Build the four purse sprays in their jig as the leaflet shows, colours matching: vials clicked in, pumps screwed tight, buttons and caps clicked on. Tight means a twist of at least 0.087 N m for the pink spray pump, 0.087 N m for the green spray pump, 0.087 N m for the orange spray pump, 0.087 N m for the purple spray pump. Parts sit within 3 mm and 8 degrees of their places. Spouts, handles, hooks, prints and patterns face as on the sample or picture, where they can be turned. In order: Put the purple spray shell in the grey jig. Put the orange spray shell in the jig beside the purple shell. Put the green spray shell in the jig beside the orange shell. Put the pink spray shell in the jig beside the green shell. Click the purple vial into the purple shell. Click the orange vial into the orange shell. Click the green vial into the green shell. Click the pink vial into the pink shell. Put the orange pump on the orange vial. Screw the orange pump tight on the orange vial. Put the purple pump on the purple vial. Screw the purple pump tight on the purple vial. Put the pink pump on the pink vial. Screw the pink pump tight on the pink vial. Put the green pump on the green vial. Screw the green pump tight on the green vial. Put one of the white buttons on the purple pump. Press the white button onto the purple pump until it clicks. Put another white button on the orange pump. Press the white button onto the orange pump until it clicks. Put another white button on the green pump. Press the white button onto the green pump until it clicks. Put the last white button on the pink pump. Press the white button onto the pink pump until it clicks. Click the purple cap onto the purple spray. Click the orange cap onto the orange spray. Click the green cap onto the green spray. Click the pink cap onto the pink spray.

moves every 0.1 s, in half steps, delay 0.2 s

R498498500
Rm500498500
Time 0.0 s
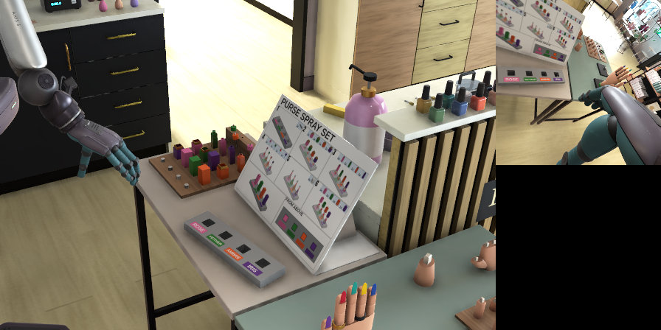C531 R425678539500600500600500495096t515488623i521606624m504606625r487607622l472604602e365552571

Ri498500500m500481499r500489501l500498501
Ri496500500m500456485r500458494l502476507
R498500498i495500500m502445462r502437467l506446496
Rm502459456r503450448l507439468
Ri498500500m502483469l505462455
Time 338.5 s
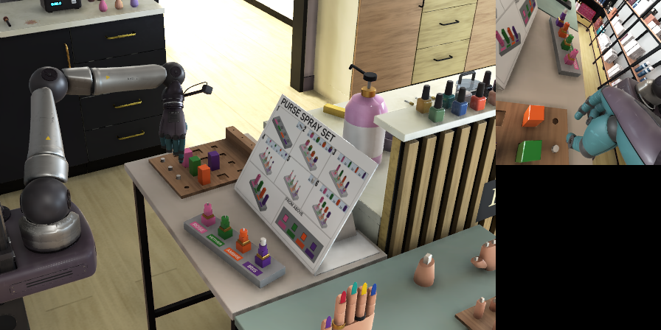C531 R449732653502600499505499400014t515526624i515567626m506543574r490541566l478539560e366671640

R493510507
hold
hold
hold
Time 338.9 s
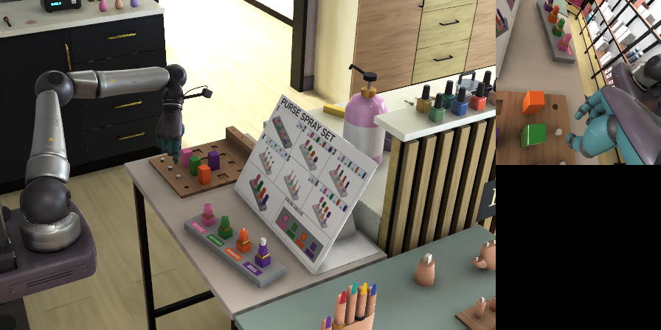C531 R446735657500600499495499400014t515526624i515567626m506543574r490541566l478539560e368675642

hold
hold
R501498496
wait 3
R499516496
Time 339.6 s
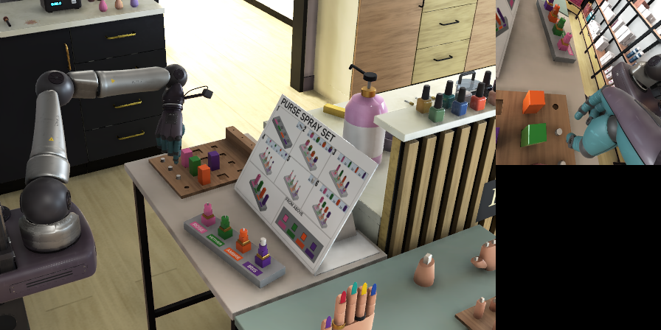C531 R447735657500600500495500400014t515526624i515567626m506543574r490541566l478539560e368675642

R499536496
R499558496
R500570498e497538517
R500568498
R500558498
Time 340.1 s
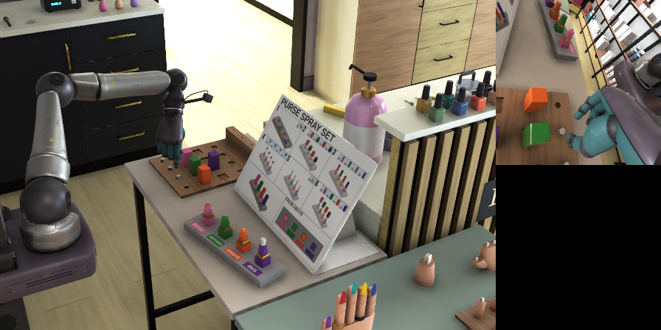C531 R447740657500600500495500400014t515526624i515567626m506543574r490541566l478539560e368677643

R500536498
hold
hold
hold
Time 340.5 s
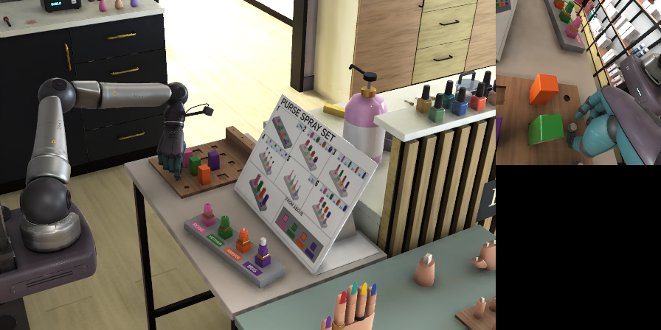C531 R447750657500600500495500400014t515526624i515567626m506543574r490541566l478539560e368682645

Rt500505500i500494500
hold
Rt500505500i501493500
Rt500504500i501492499
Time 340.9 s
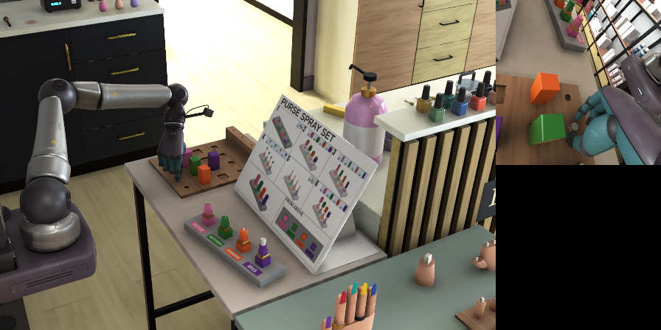C531 R447751657500600500495500400011t515529624i515566626m506543574r490541566l478539560e368682645

Rt500504500i501492499
Rt500504500i501493499
R498500498t499500500i501497500
Rt500504498i501495498m500500499r500500499l501500499
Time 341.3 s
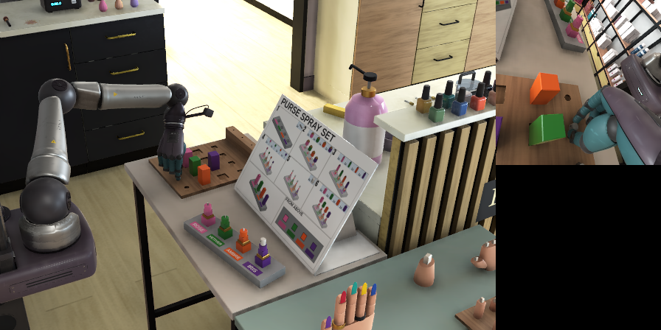C531 R447751657500600499495499400003t515533624i516559626m506543574r490541566l478539560e368682645

R498496498t501505498i501494498m500500497r500500497l501500497
R500478498t501507498i501493498
R504456489m500500497r499500497l501500497
R519438462t501505499i501495499m500500497r499500497
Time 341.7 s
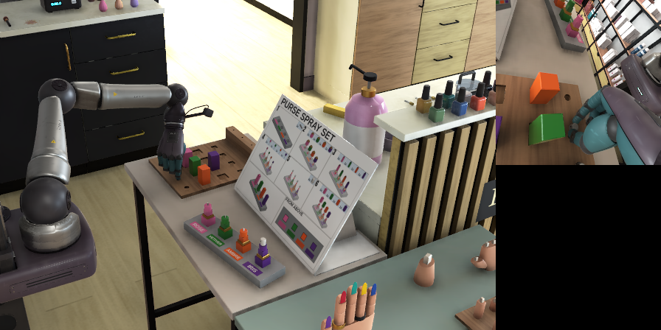C531 R447751657500600500495500400002t515534624i516557626m506543572r491541564l479539558e368682645

R537434431m500500497l500501498
R552440404i500495498r500501498
R561450388e525464485
R565458379e530470486
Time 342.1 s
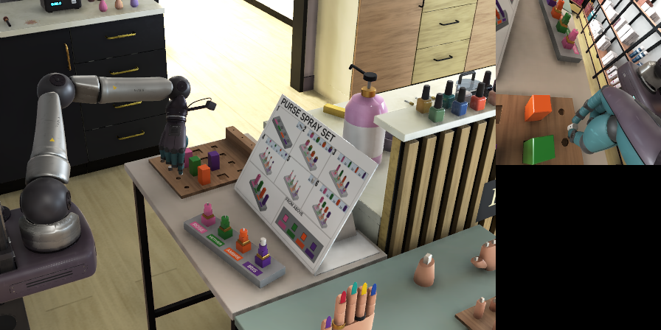C531 R450741651500600500495500400002t515534624i517557626m506544569r490541561l479540555e369677643

R567464376e536472487
R567466376500500500500e544474487
R569468376
R569470374
